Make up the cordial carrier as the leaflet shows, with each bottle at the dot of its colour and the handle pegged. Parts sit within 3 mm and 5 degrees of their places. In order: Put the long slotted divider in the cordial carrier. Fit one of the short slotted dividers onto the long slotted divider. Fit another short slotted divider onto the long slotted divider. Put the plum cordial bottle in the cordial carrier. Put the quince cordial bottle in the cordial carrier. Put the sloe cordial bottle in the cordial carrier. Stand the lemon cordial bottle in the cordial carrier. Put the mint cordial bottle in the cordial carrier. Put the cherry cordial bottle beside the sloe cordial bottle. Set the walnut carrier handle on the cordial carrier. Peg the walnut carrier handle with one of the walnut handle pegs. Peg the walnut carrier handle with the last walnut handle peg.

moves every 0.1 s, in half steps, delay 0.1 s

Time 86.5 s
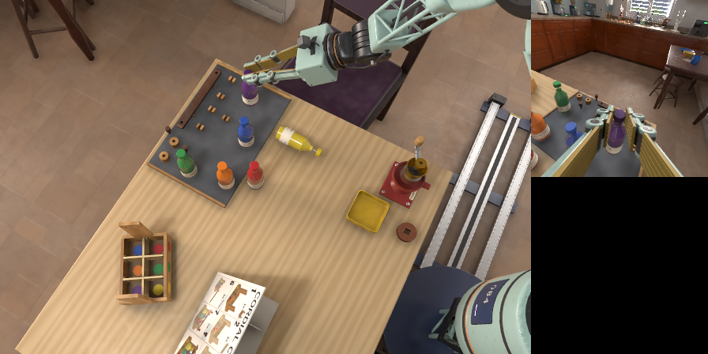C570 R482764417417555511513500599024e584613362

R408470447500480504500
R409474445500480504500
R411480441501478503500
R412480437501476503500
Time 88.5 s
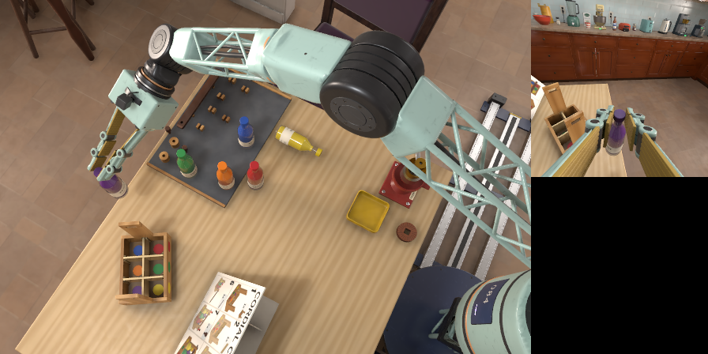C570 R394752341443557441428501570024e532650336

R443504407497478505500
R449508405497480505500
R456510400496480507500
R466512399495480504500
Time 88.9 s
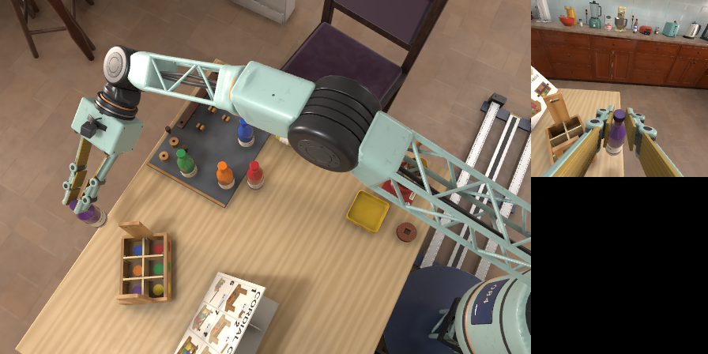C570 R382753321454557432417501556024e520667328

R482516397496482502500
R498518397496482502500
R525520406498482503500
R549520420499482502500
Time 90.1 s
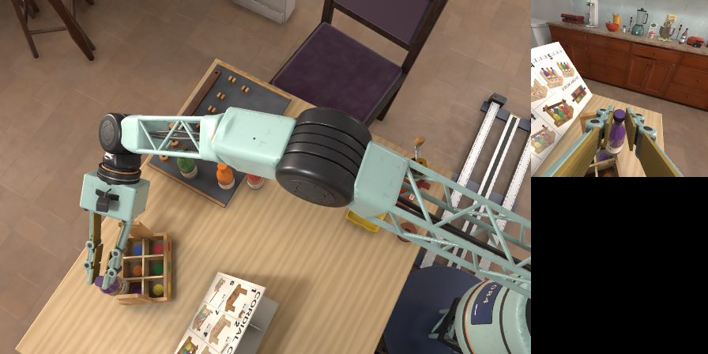C570 R400763282476554420404500529024e516658312

hold
hold
R510502499
R518508497497500501500
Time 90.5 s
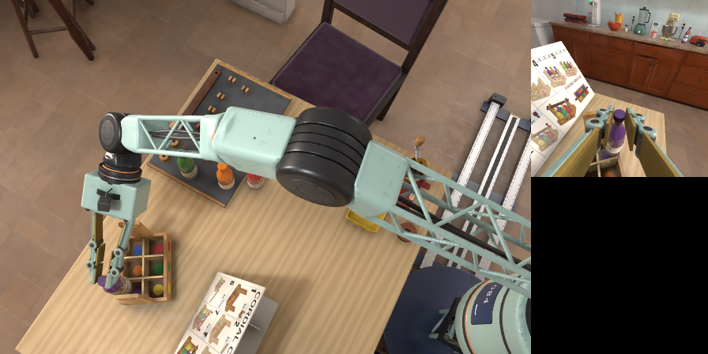C570 R401763282477555420404500528024e516659312

R521512496
R520514498
R513518498
R505522499
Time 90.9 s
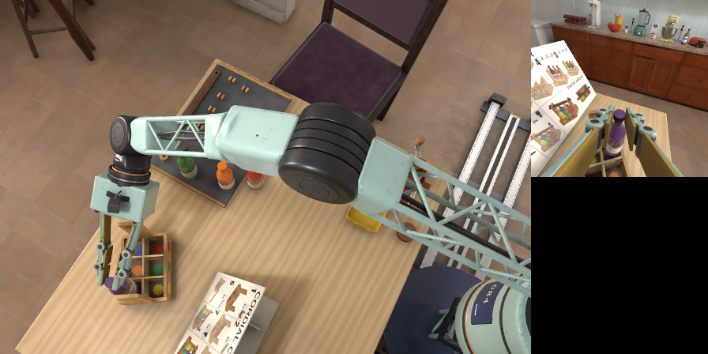C570 R405766281476553419404500528024e517656313

R501530498500496500500
R500532500500498500500
R500540500
R502542501
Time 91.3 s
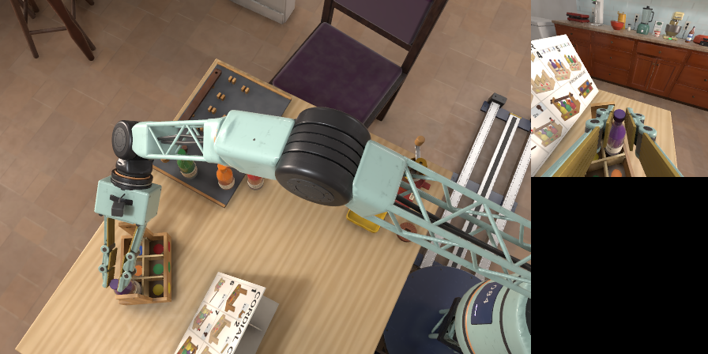C570 R405772281478554419404500526024e516661313

R502534501
R502524501
R500516500
R500512500
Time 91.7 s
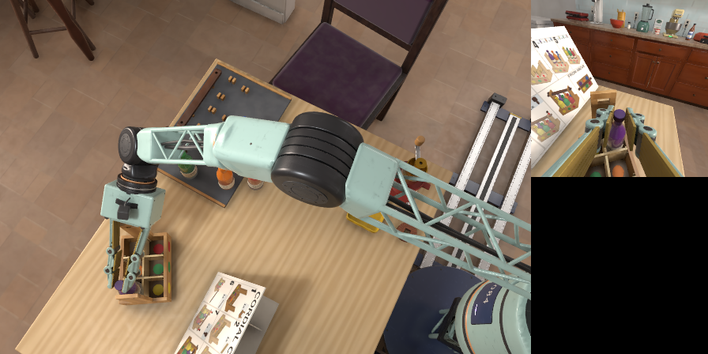C570 R405780281477554419404500527024e514666314

hold
hold
R500500500500500500510
R500500500500500500509
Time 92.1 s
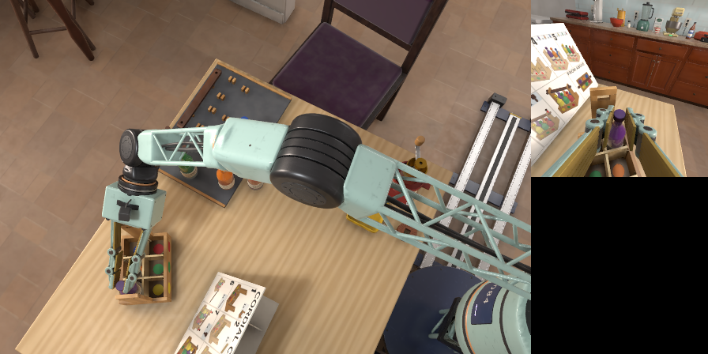C570 R405781281477554419404500527024e514667314

hold
hold
hold
hold
R500484500
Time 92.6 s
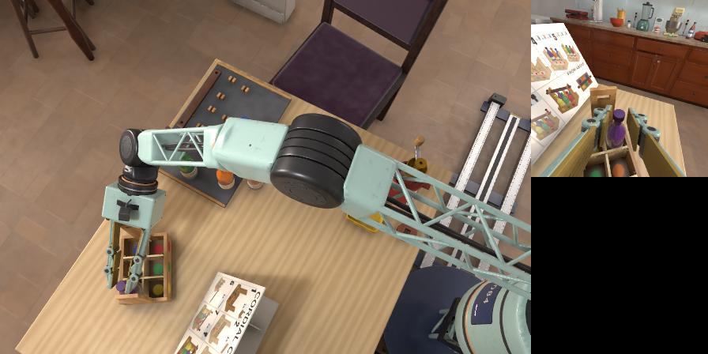C570 R405781281477554419404500527034e514667314

R500468500
R503454502500502500500
R508454507500506500500
R521454524500512500500
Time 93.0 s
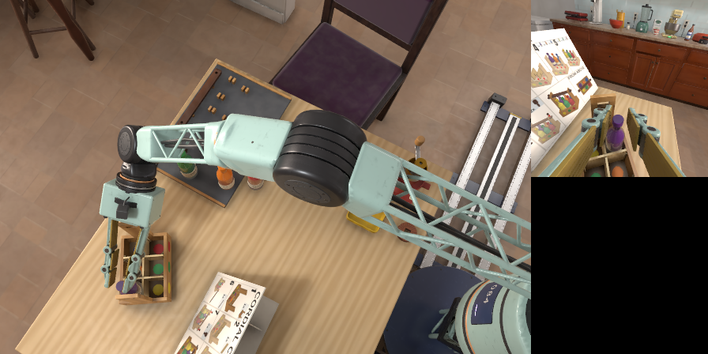C570 R406775281476554419404500528034e515662314

R539456544500520500500
R557462561500526500500
R565470571501530498500
R566482573502532497500
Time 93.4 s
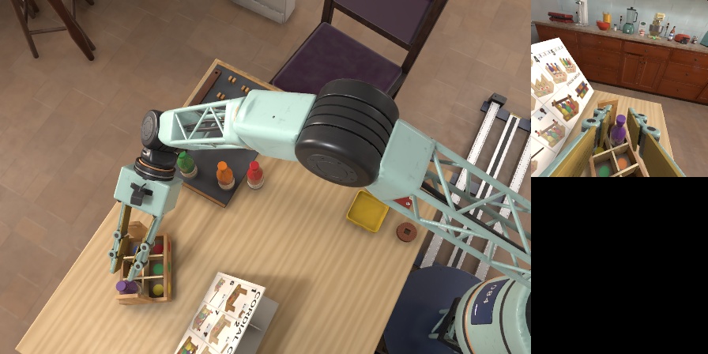C570 R413766290464553423409499542034e525644317

R565490571500532496500
R563494567500532496500
R558498564502532497500
R557500561502534497500
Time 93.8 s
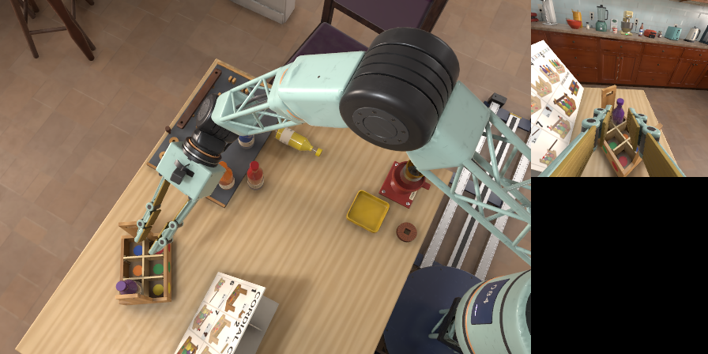C570 R427763305445553435423500564034e538627324

R556502563502534497527
R556502563502534497500
R556504563501534498500
R557504561501534498500
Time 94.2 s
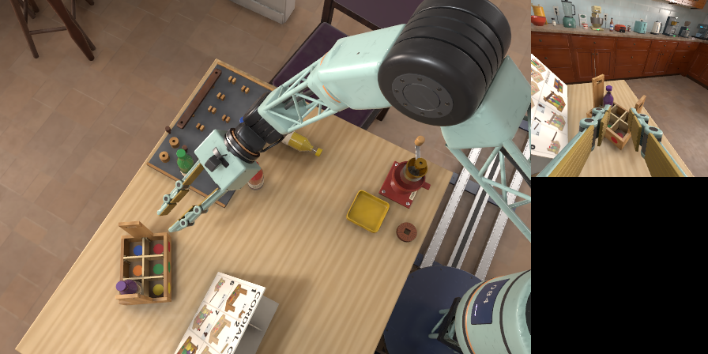C570 R440764319430553452443500582045e548616327

R556508563502534497500
R558508564502534497500
R559510569499534497500
R562512573499534497500
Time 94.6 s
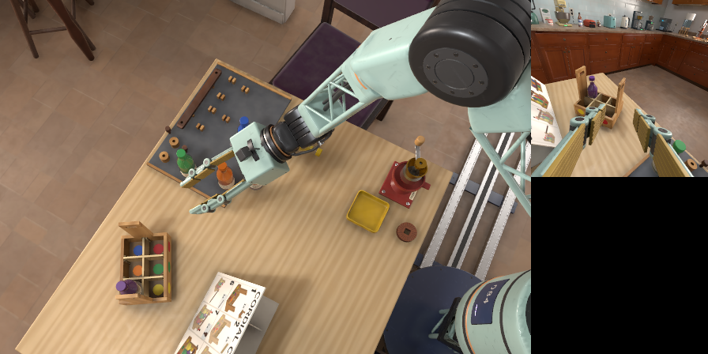C570 R452765332420553471466500594061e556610330

R563514574501534498500
R562516573501532498500
R556518570501528498500
R540518554501520498500
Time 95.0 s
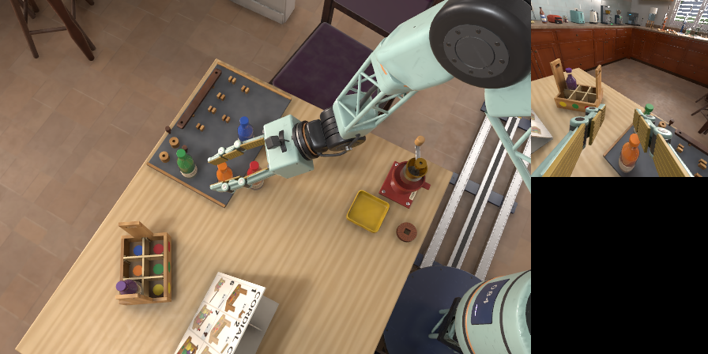C570 R467768348416554491490501600061e562609336

R522516534503514499500
R506510517
hold
hold
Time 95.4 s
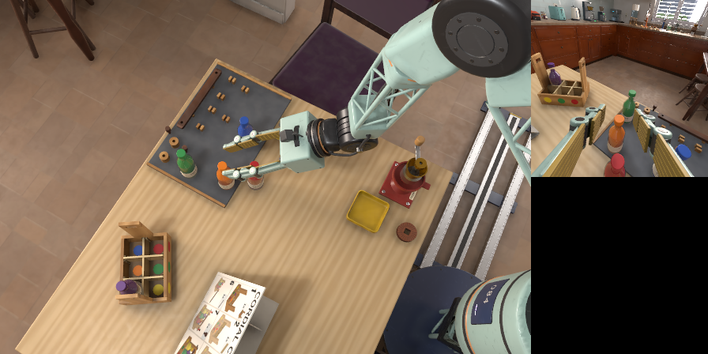C570 R473771356416554500501501600061e563610340

hold
hold
hold
R493512500500500500480
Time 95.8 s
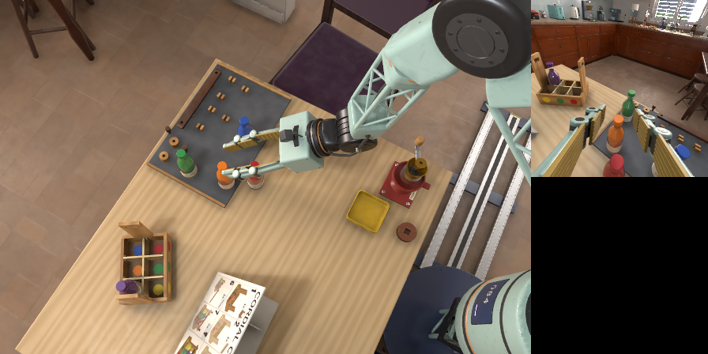C570 R473771357416554501501500600061e563610339

R487524502
R481536501
R481536501501502498500
R484530500
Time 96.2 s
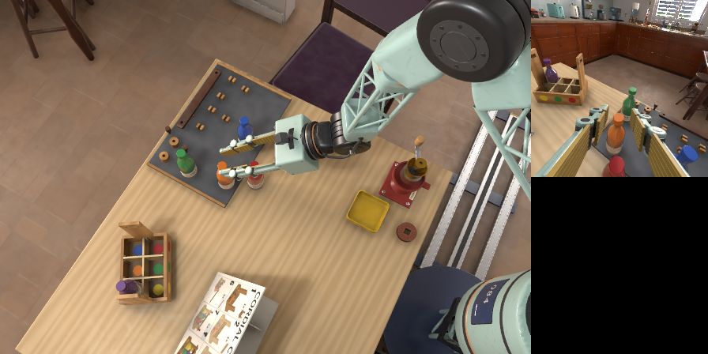C570 R470776357416554500501500600041e560614340

R487522499
R491516499
R493514500500500500500
hold
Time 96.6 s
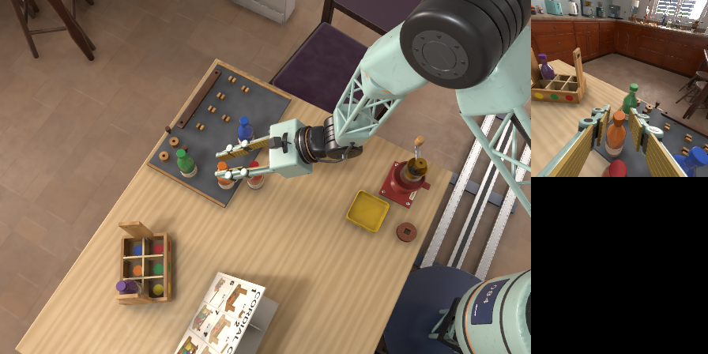C570 R467781357416555501501500600041e556619341

hold
R502500501500500500460
R500500500
hold
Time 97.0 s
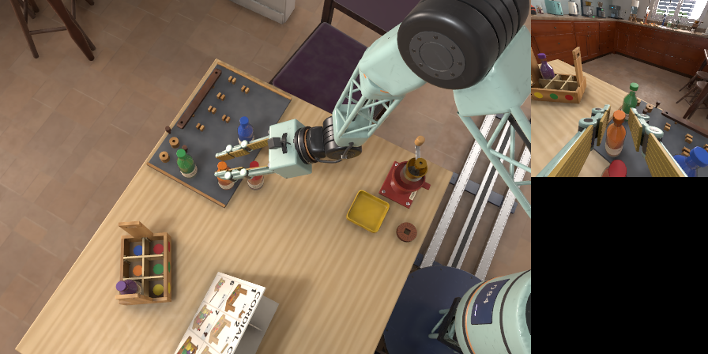C570 R467782357416555501501500600040e555620341

hold
hold
hold
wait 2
R500484500
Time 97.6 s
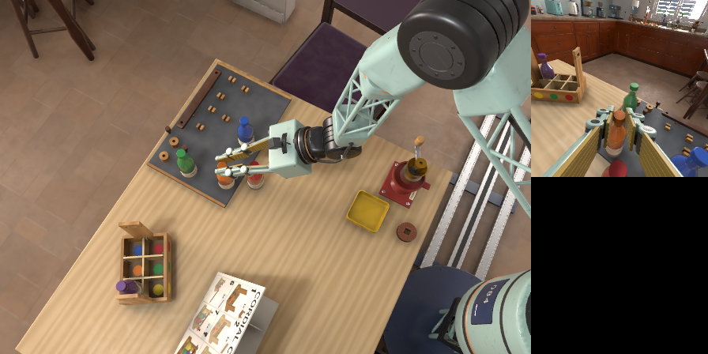C570 R467782357416555501501500600024e555620341

R500464500
R499440497
R494420494500498500500
R486406485500496500500
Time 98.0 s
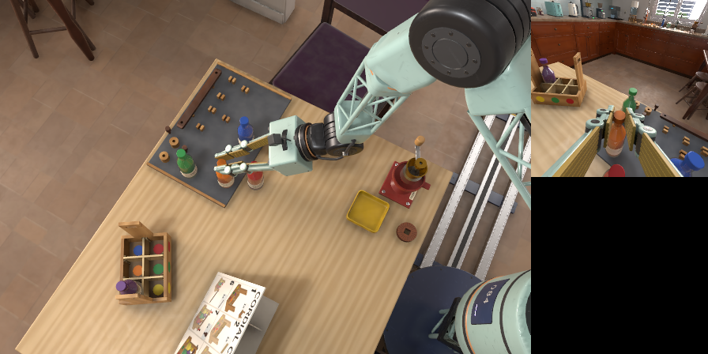C570 R467775357416555501501500600024e559614338

R478398478502494501500
R468400467502494501500
R459406460501494503500
R449414452501494503500
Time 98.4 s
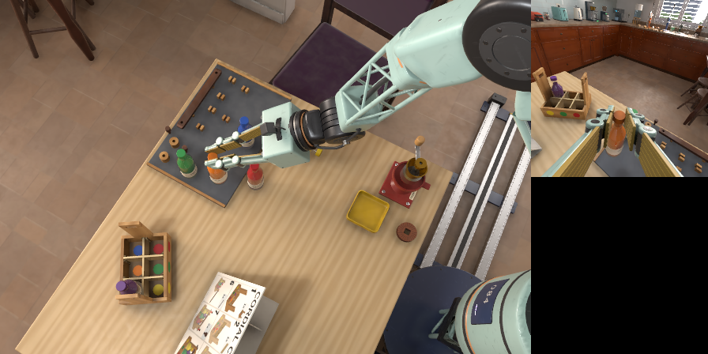C570 R462754352417556498498500600024e567598327

R446422445501494503500
R440430440499494502500
R435438437500492504500
R433448433500492504500
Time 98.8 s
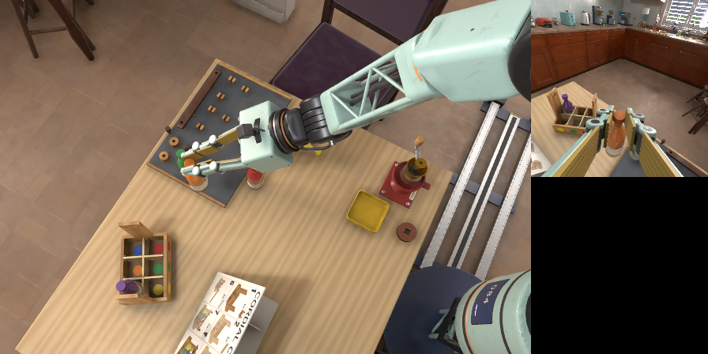C570 R451737340417556495494500600024e570588313

R430454429500494504500
R428464425499494502500
R426474424499492502500
R426482424500492504500
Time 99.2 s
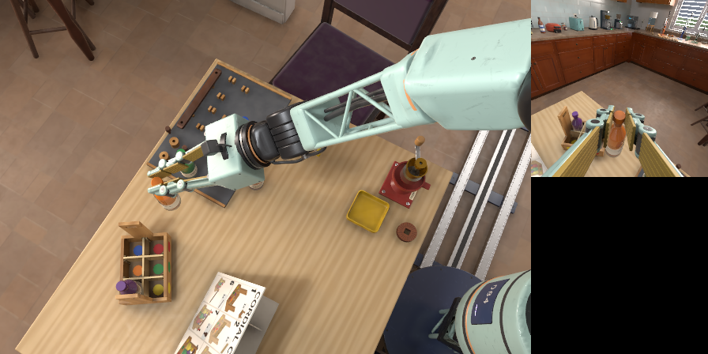C570 R435728325418556490489500599024e567585302

R424490423500492504500
R424504423501494503500
R428518425499494502500
R432536430499494502500
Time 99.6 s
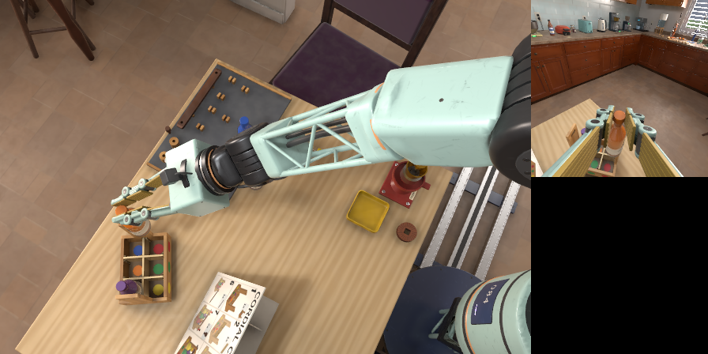C570 R419726309418556486483500599024e559589294

R437554438501494503500
R451574448500494504500
R467588465498496503500
R482594483499496502500
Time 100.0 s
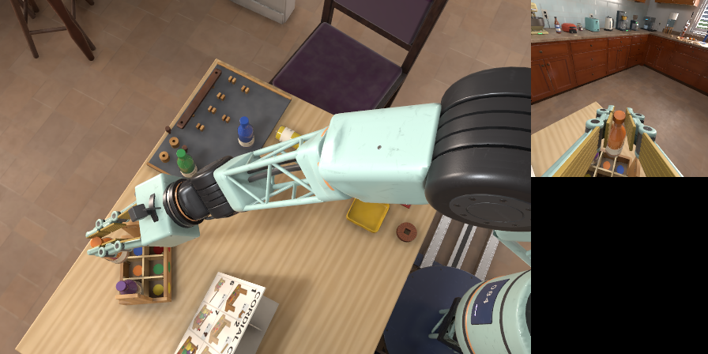C570 R405737295419556482479500598024e546599289

R496592495500496500500
R502578501500496500500
R503560502
R503542502
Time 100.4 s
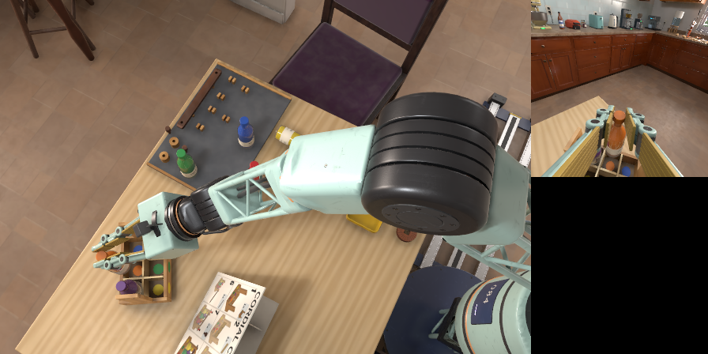C570 R403756292419554480476500597024e535612291

R503528502
R502516501
R502504501500498500500
hold
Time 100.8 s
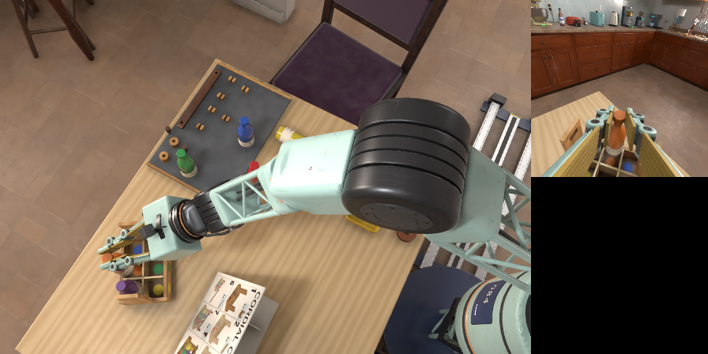C570 R403763292419555479475500597024e532617292

hold
R505506499
R512512500500502500500
R513518501499502502500
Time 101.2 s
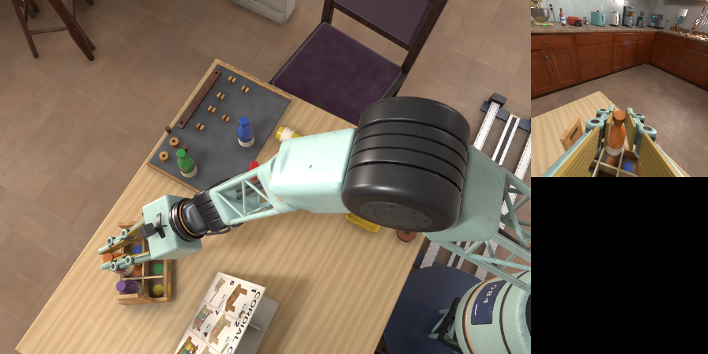C570 R404764292419555479474500597024e532617293

R511520502
R506522501
R503524499
R500530500
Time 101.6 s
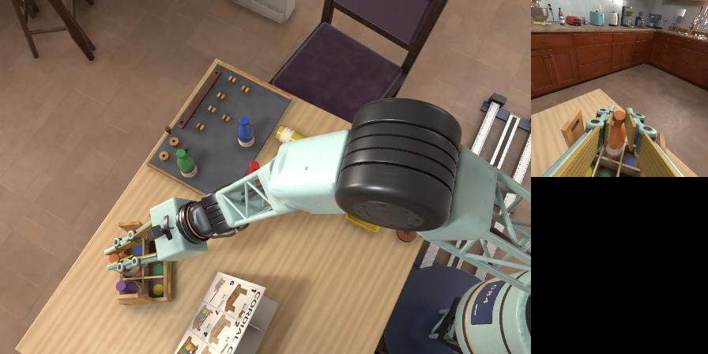C570 R406768293419554479475500597024e531619294

R500534500
R500536500
R500536500
R500530500
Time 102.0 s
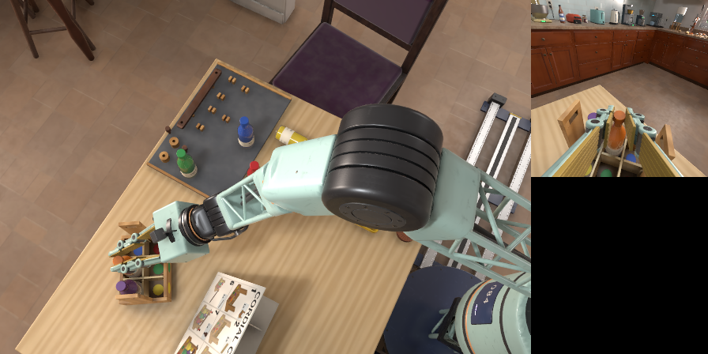C570 R406775293419554479475500597024e527625295

R503520499
R503514499
R500512500
hold
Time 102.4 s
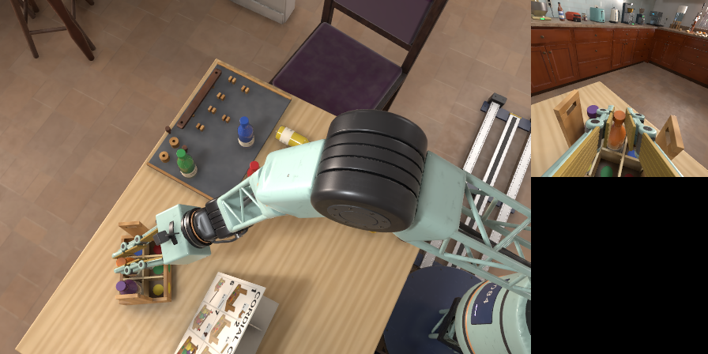C570 R406781293419554479475500597024e525629295

hold
hold
hold
R500500500500500500510
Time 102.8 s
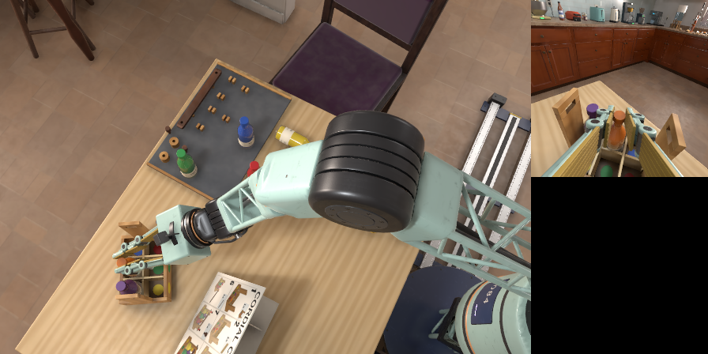C570 R406782293419555479475500597024e524629296

hold
hold
hold
hold
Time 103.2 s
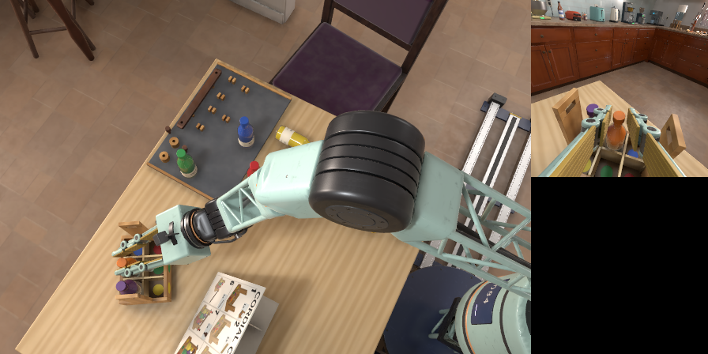C570 R406781293419555479475500597034e524629295

hold
R500484500
R500466500
R502452501499502497500
R504450505498504496500
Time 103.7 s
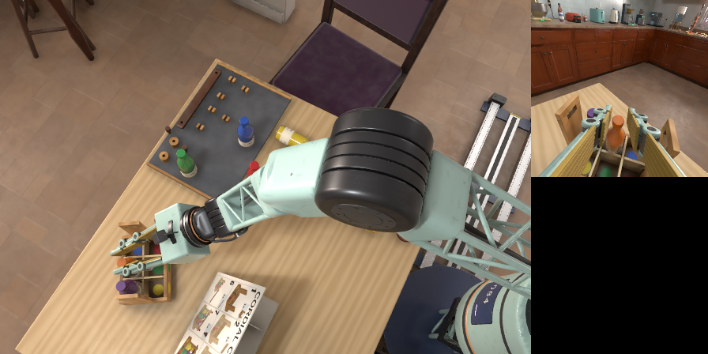C570 R406777293419555479476500597034e526627295

R513440517493508492500
R529434533491512488500
R544440551490518481500
R553456563490522478500
